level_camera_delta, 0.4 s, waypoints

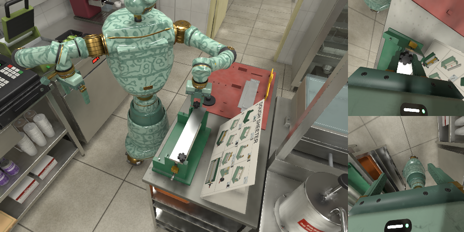R -415 640 675, 0 100 0, -86 0 51, 110. L 120 719 714, 0 100 1, 98 0 -18, 32. Base. Camera 1780, 1 75 66, 100 -1 0

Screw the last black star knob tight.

R501500498500500500500 L502502497499606501490 B500500500
